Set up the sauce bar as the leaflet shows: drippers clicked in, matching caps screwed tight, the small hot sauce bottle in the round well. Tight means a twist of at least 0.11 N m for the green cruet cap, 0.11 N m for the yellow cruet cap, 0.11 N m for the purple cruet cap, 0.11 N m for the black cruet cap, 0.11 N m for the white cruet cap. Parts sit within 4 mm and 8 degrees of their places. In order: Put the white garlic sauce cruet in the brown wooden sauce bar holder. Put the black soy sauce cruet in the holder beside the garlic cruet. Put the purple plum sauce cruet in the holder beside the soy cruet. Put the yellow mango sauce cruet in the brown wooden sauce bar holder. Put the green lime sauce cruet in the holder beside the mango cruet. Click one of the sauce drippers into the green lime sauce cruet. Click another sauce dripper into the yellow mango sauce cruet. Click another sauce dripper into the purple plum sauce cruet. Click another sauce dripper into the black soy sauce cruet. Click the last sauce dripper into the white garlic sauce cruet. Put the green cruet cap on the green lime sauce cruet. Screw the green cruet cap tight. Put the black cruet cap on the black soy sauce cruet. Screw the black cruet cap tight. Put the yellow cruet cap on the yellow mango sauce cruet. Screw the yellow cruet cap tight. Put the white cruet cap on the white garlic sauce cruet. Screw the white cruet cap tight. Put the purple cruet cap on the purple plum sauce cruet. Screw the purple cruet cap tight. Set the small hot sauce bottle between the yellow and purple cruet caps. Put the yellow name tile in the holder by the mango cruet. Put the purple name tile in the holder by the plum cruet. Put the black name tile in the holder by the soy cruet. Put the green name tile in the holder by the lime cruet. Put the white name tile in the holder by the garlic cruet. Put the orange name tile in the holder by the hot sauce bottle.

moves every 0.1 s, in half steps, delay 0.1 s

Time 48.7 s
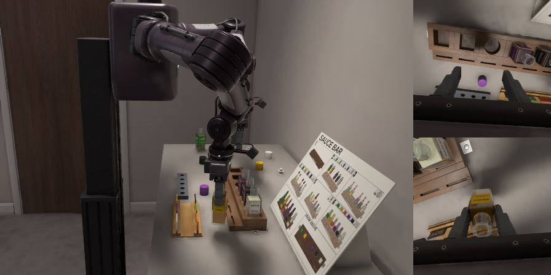C516 R513615492500600500485500401040e512514425 L528598566501600500516500401068e522499633

R495486605500492500500 L466502604501492502500e435498593
R500486606500492500500 L466502604501492502500e424500588
R506486606500492500500 L467502606500492500500e406506592
R511486607502492499500e561490619 L469502607500492500500e396514587
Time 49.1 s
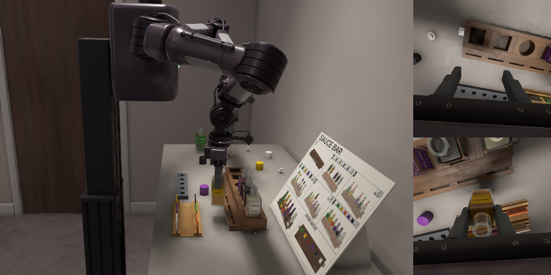C516 R513613516500600500491500400040e532518450 L521599589500600500522500403068e503499654

R517488605502492499500e549478616 L469504607500492500500e386514575
R523488603502490499500e534468617 L467504606502492499500
R527486601502490499500e521474607 L468504603502492499500
R531486597500492500500e512486591 L468504600501492502500
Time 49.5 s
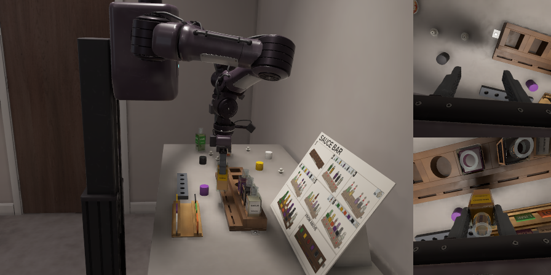C516 R517611537500600500498500400040e539514470 L515600610501600500527499404068e482501666

R536486593500492500500 L469502602501490502500
R542486591502492499500 L468502600500490500500
R543486586502494499500 L469502602502492499500
R540488578502494499500 L468502603503492500500e410508491
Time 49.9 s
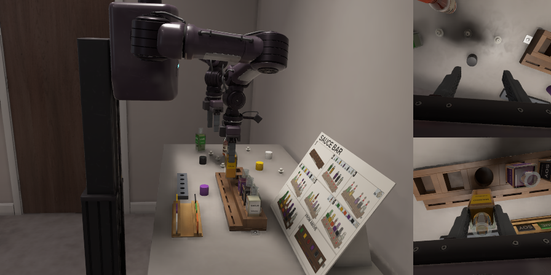C516 R526608558500600500504500400040e540512489 L509601633500600499534499406068e453507671

R535492562502494499500 L468502603501492502500e430494488
R528498544502496499500 L469502602500492500500e446492486
R517510525 L469502602502492499500e453498485
R506516511 L468502600503492500500e467494490
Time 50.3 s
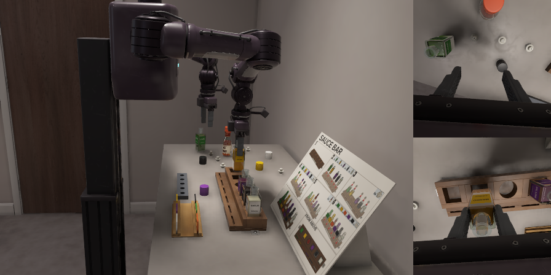C516 R533608571500600500507500400040e538511502 L502602657500600499540499408068e435508667

R500510500 L470502596503492500500e481486495
L473504586502492499500
L482512559
R499498498 L490518530500498500500
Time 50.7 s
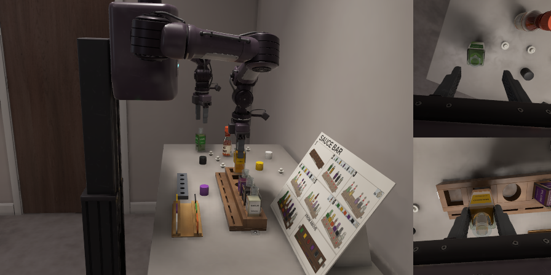C516 R534610572500600500507500400040e538512503 L496603677500600500545500411068e428506665

L494512509
L498502501
hold
hold
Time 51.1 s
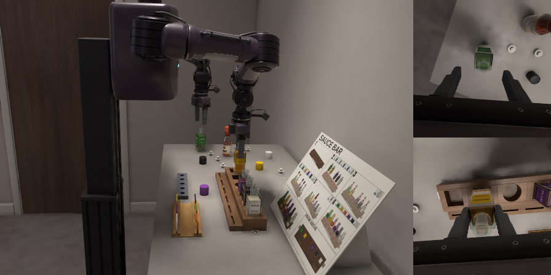C516 R534610572500600500507500400040e538512503 L495605680500600500545500411068e429506665

hold
hold
R498498497 L498498497
R498498494 L497498492
hold
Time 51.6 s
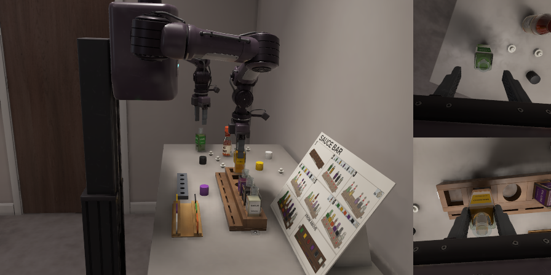C516 R534610572500600500507500400040e538512503 L495605680500600500545500411068e429506665

L499498496
hold
hold
R494510499500498500500 L498518497
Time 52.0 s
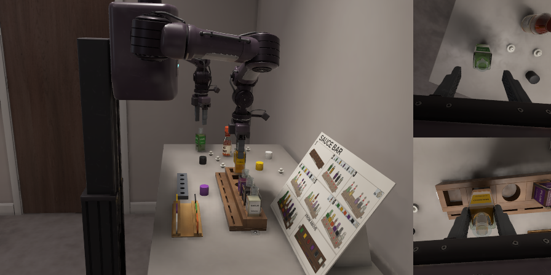C516 R534610571500600500507500400040e538512503 L496605679500600500545500411068e429506665

R493522500 L498538497
R494524499 L499548498
R498520497 L498550497
R498528497 L499548496
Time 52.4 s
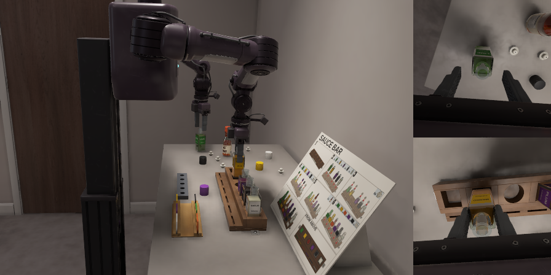C516 R533615572500600500508500400040e537515504 L496614679500600500545500411068e433505667

R498536497 L498544497502502499500
R498532497 L497536500
R498522497 L499526498
R499510498 L498512497
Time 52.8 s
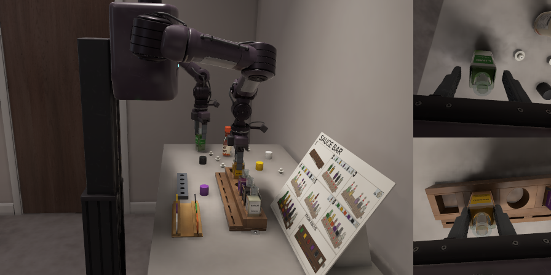C516 R533622572500600500508500400040e536519505 L496624679500600500544500410068e438506668

hold
hold
hold
R498502497500500500511 L499498498500500500460
L499498498500500500460
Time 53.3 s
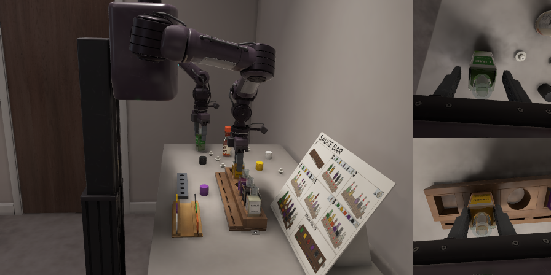C516 R533623572500600500508500400040e536520506 L495625679500600500544500410068e440506669

L499498498500500500460
L499498498500500500460
R499498498 L498496497500500500460
L498496497500500500490
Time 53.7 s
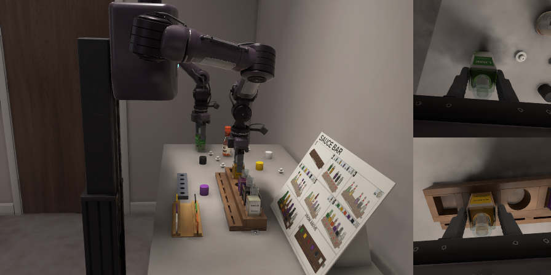C516 R533623572500600500508500400051e536520506 L496625679500600500544500410039e440506669

L498496497500500500490
L499496498500500500490
R498498497
hold
L498498497
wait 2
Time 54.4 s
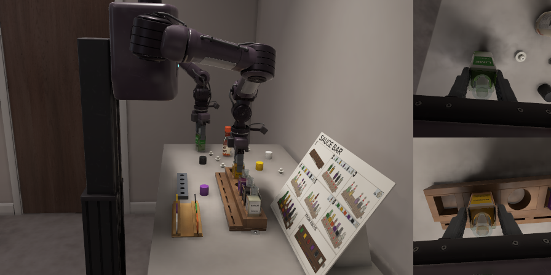C516 R533623572500600500508500400051e536520506 L496625679500600500544500410039e440506669

hold
R498466497 L501470489e486506495
R498434494 L508446474500502500500
R498412484 L519448445502506499500
R501408469e514432472 L528460418500510500500
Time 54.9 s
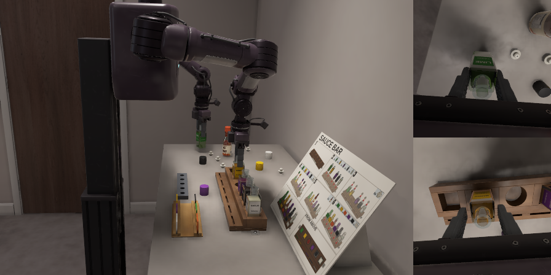C516 R533614571500600500508500400051e538513502 L497618675500600500544500410039e436506668

R506422442500502500500e514422452 L535472405500512500500
R510444414500504500500e511424431 L537482404500512500500
R510464401498504501500e507446417 L537488404500512500500
R510478394498504501500e501470409 L537488404500512500500
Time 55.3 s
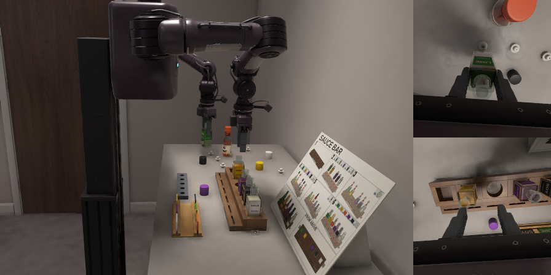C516 R534599560501600500506500400051e540500492 L504613658500600500536500407039e441506669

R509488393e494480404 L534488403500512500500
R509492393500504500500e487484407 L534488403500510500500
R510496394 L535488405499510498500
R511498393500504500500 L535488405499512498500
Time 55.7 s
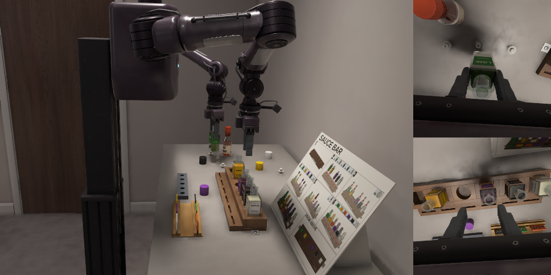C516 R537596537500600500504500400051e539494470 L512612636500600501528501404039e457507671

R511496393498504501500e465504401 L534488403498512501500
R510496391498504501500e456504403 L535488405500512500500
R510498391500504500500e448500409 L535488405500512500500
R509498393500504500500e442498418 L534488406500512500500
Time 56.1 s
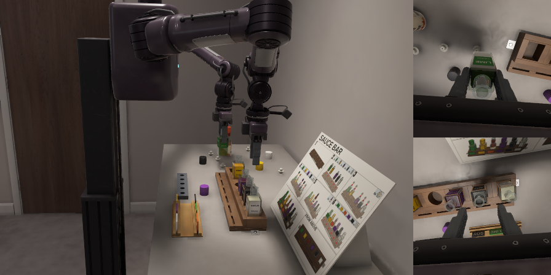C516 R540595513500600500501500400051e531494447 L521609616500600500519500402039e479508667

R509498393500504500500 L532488410499510498500e595500450
R509496393 L529490420499510498500e584498446
R510496394499504498500 L521494436500508500500
R510496394 L515500453500506500500
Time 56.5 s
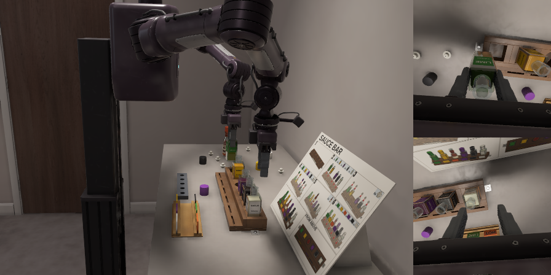C516 R543595489500600501498501400051e515494428 L529608596500600500511500401039e500508657

R510496394498504501500 L509510473
R509496397498504501500 L504516489
R510498404499504498500 L499512498
R507502414
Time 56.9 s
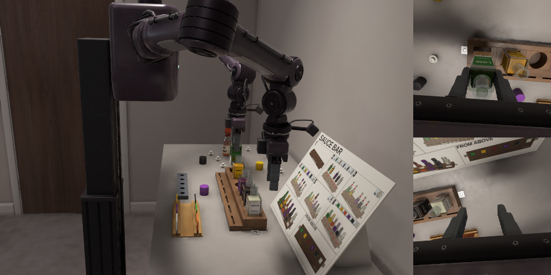C516 R546594466500600500495500400051e498498416 L531610589500600500508500400039e507510651

R504510439498502501500
R503516468498502501500
R501510489
L500498503
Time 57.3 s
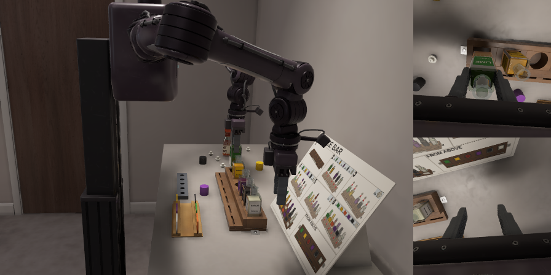C516 R547597451500600500493500400051e491501413 L531610589500600500508500400039e507510651

hold
R497498502
hold
hold
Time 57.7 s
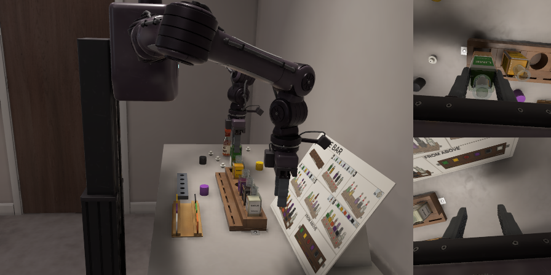C516 R548597451500600500493500400051e491501413 L531610589500600500508500400039e507510651

R497498502 L498498504
R498498504
R498498504
hold
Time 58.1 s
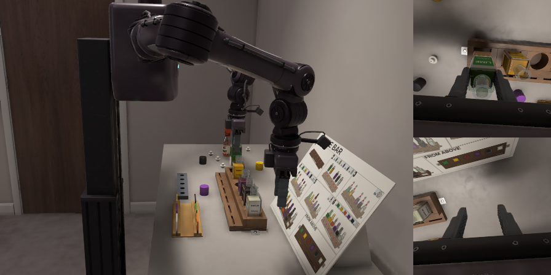C516 R548597452500600500493500400051e491501413 L531610589500600500508500400039e506510652

hold
L498510501500502500500
L498522501
L498524501
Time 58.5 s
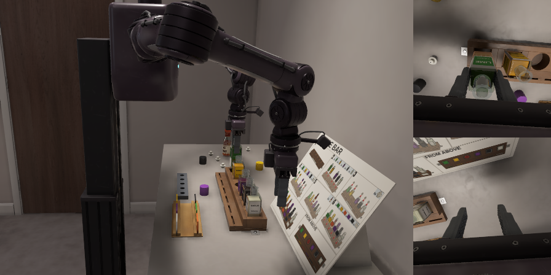C516 R548597452500600500493500400051e491501413 L531612589500600500507500400039e507511651

L498522501
L498528501
L497536502
L497534502
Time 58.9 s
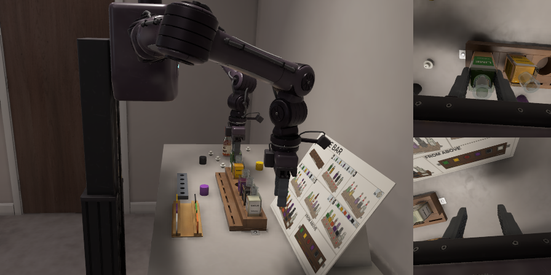C516 R548597452500600500493500400051e491501413 L532619589500600500507500400039e507514650

L498524501
L497510500
hold
hold
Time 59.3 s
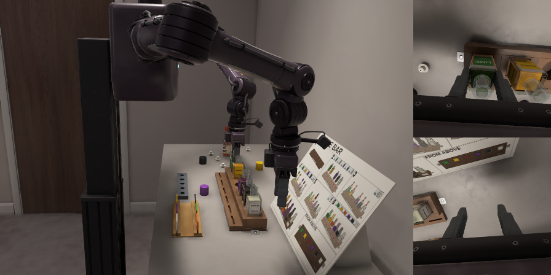C516 R548597452500600500493500400051e491501413 L532623589500600500507500400039e508517649

hold
L497502502500500500511
hold
hold
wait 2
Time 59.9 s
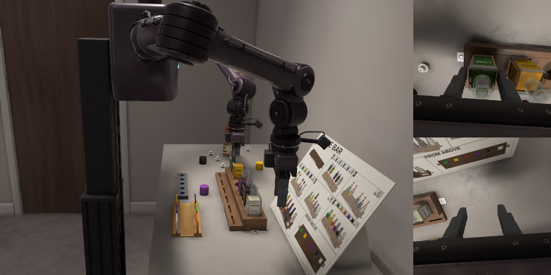C516 R548597452500600500493500400051e491501413 L531623589500600500507500400050e508517649

hold
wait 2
L498466501
L498432501
L498410507e491450514
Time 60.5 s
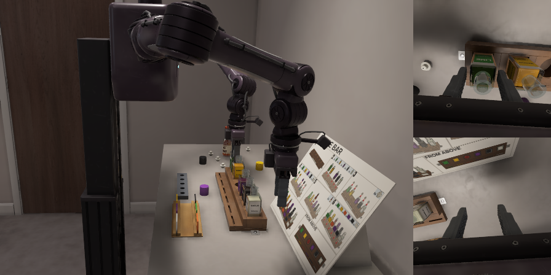C516 R548597452500600500493500400051e491501413 L532616589500600500507500400050e507514651

L492408519500498500482e478450524
L483436551500492500500
L473474583500488500500
L471508600500486500500
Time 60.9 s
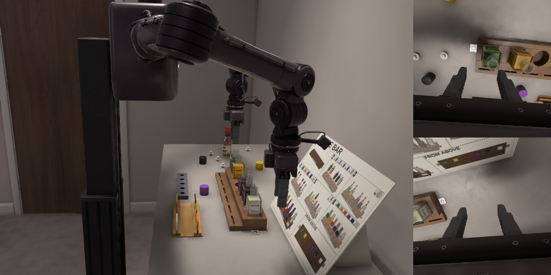C516 R548597451500600500493500400051e491501413 L529603597501600500511500401050e501507656

L471532600500486500500
L470544596501488502500
L473546593500488500500
L474548591500486500500
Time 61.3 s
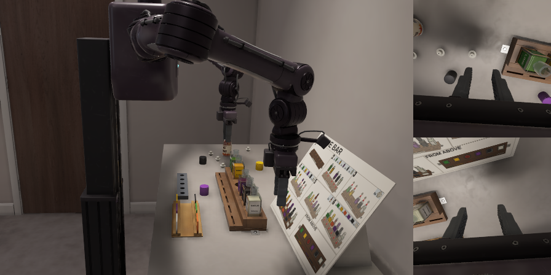C516 R548597452500600500493500400051e491501413 L523611621500600500522500403032e476508668

L472546589500486500500
L473546586500488500500
L474546581502490499500
L481542557502492499500
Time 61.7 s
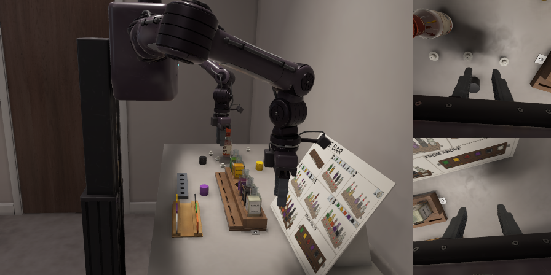C516 R548597452500600500493500400051e491501413 L518621638500600500531500405032e466509670

L490534530
L497518512
hold
hold
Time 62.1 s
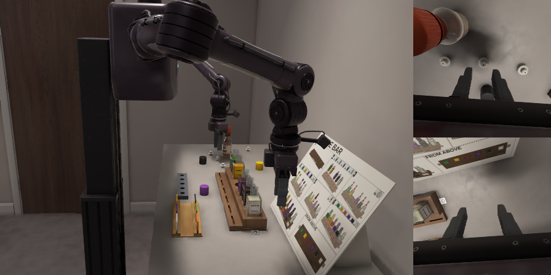C516 R548597452500600500493500400051e491501413 L516627645500600500533500406032e464510670

hold
hold
hold
L500516497
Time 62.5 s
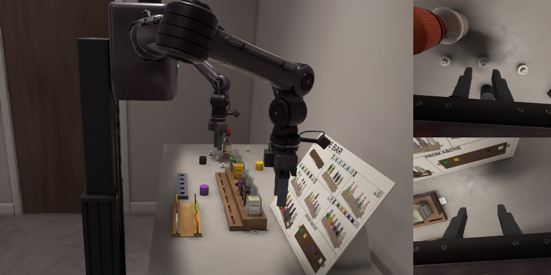C516 R547597452500600500493500400051e491501413 L516627644500600500533500406032e464510670

L500534497e532506496
L499540498
L500536497
L496530498
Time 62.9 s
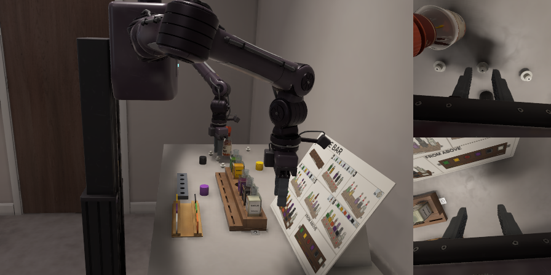C516 R548597452500600500493500400051e492501413 L517635644500600500533500406032e470512669

L497522500
hold
L497502500
L497498500499500498468
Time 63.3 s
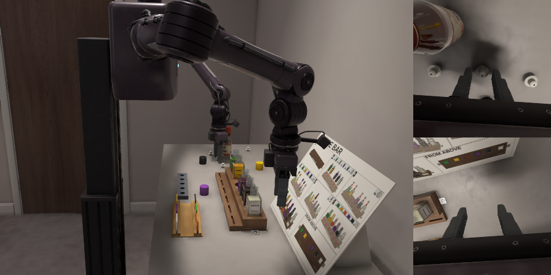C516 R548597452500600500493500400051e491501413 L516638644500600500533500406032e472513669

hold
hold
L500500500
hold
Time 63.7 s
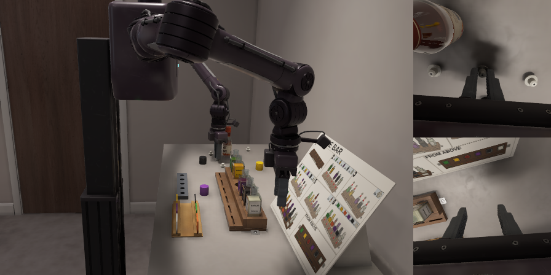C516 R548597452500600500493500400051e491501413 L516638644500600500533500406012e471513669

hold
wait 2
L501472492
L505444476500502500500
L511434451501506502500
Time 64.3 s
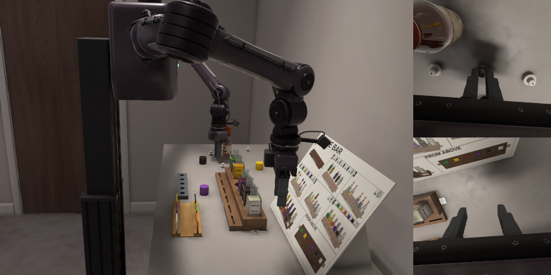C516 R548597452500600500493500400051e491501413 L517635643501600500533500406011e470512669

L517434429501510502500
L520436417500512500500
L521440416500512500500e551490488
L523440415500512500500e563486484
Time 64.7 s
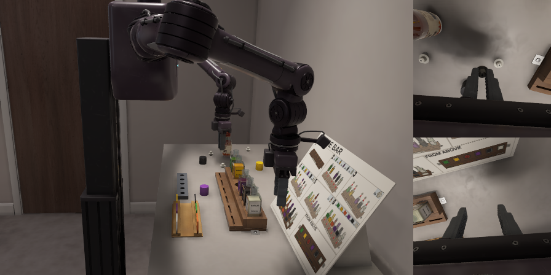C516 R548597452500600500493500400051e491501413 L521619627501600500526500403011e475509668

L522442417500512500500
L520442417500510503500
L520440417498510501500
L520442417500512500500
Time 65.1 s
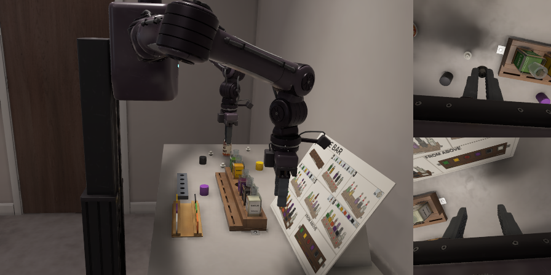C516 R548597452500600500493500400051e491501413 L526608611500600500518500402011e486507665

L519444420500512500500
L516456435500510500500e564468456
L511470451500506500500e551462461
L505492471500504500500
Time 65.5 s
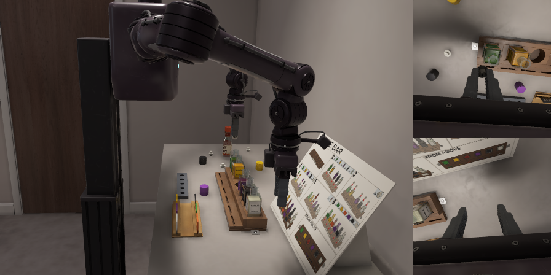C516 R548597452500600500493500400051e491501413 L530596594500600500510500400011e501503656

L500510487
L499510498
L500504503
hold
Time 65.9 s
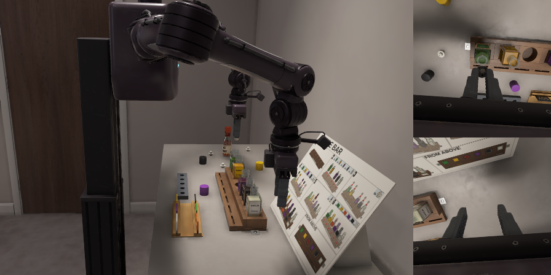C516 R548597452500600500493500400051e491501413 L531596589500600501508501400011e505501652

hold
L497524500
L497546500
L497546500
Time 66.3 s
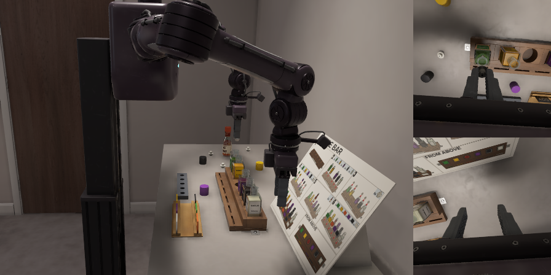C516 R548597452500600500493500400051e491501413 L532599589500600501508501400011e506502652

L498536501
R497498502 L498528501
L497524502
L496524501
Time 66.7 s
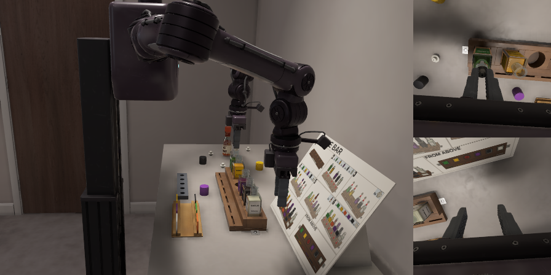C516 R548597452500600500493500400051e491501413 L532608589500600500508500400011e508507651

L497522502
L497524502
hold
hold
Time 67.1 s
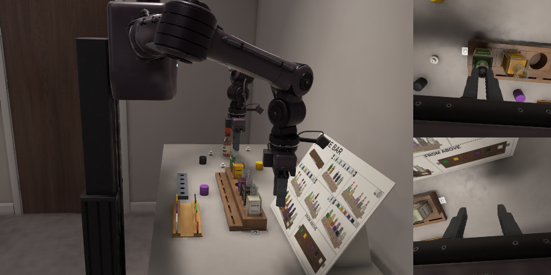C516 R547597452500600500493500400051e492501413 L532609589501600501508501400011e508508650

L497506502
L496490501
L496486501
L496488501
